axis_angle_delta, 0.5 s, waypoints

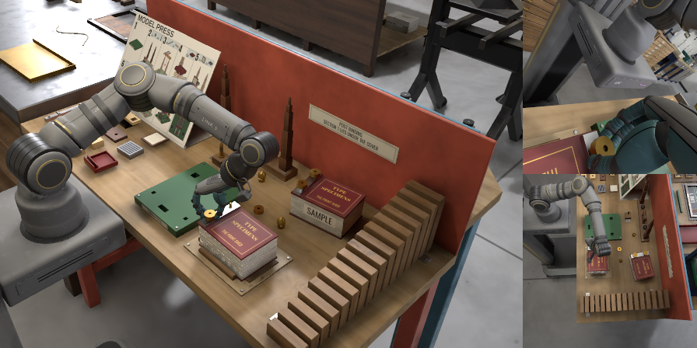R 314 -238 980, 0 0 -100, -52 85 1, 19, tips 14 24 104, 18 55 105, 3 55 105. Base. Camera -235 -949 1765, 56 57 -60, 72 -69 3

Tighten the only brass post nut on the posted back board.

position: 0.1 0.0 -0.1; rotation: -0.02 -0.02 1.00 20.7; gripper: 2.2; thumb: 0.0 -0.2 0.0; index: 0.0 0.1 0.0; middle: 0.0 0.1 0.0
base: 0.0 0.0 0.0
